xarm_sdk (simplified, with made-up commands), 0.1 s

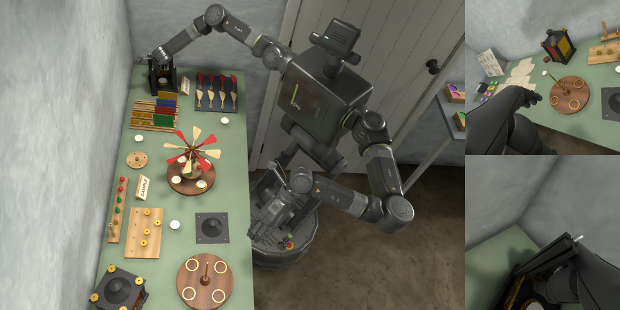R 197 -778 51, 0 0 -100, -47 -88 0, 2, tips 14 37 125, 22 54 126, 4 54 126, -13 53 123, -28 51 110. L 484 203 286, 0 0 -100, -100 0 0, 96, tips 15 12 123, 21 -106 124, 4 -106 125, -13 -107 122, -28 -104 102. Base. Camera 1057 492 1521, -45 -37 -81, -73 67 10
right.set_servo_cartesian([197.2, -777.9, 50.8, -179.9, -0.1, -28.0])
right.set_gripper_position(21)
right.move_thumb(14.5, 36.6, 124.6)
right.move_index(21.8, 53.9, 125.7)
right.move_middle(4.2, 54.1, 126.0)
right.move_ring(-13.0, 53.1, 122.6)
right.move_little(-27.8, 51.2, 109.6)
left.set_servo_cartesian([484.1, 203.3, 286.5, 179.9, 0.0, -90.0])
left.set_gripper_position(850)
left.move_thumb(15.1, 12.0, 123.1)
left.move_index(21.1, -105.7, 124.2)
left.move_middle(4.0, -106.2, 125.3)
left.move_ring(-12.5, -106.9, 121.5)
left.move_little(-28.1, -104.4, 102.2)
base.move(0.0, 0.0, 0.0)

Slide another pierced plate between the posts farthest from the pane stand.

right.set_servo_cartesian([196.9, -777.9, 50.3, -179.9, -0.2, -28.1])
right.set_gripper_position(96)
right.move_thumb(14.5, 31.6, 124.6)
right.move_index(21.8, 60.9, 125.7)
right.move_middle(4.2, 61.1, 126.0)
right.move_ring(-13.0, 60.1, 122.6)
right.move_little(-27.8, 58.2, 109.6)
left.set_servo_cartesian([484.2, 202.9, 286.5, 180.0, 0.1, -90.0])
